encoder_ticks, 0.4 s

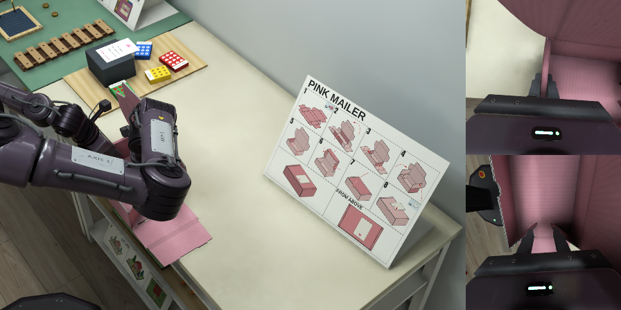R joints 60 36 -89 96 -69 -22 52, 409 -98 871, 0 11 -99, 100 5 0, 40. L joints 11 36 -61 105 1 -65 66, 427 97 835, 50 -1 -87, -1 -100 0, 10. Torso joints 846. Base. Camera -64 -1048 2090, 43 54 -73, 78 -62 0
2732,2457,1035,3145,1260,1799,2636,40,2175,2463,1358,3246,2055,1314,2799,10,846,0,0,2048

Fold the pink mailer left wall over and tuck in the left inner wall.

2728,2459,1031,3147,1262,1794,2635,41,2120,2448,1491,3366,1956,1215,2784,28,846,0,0,2048
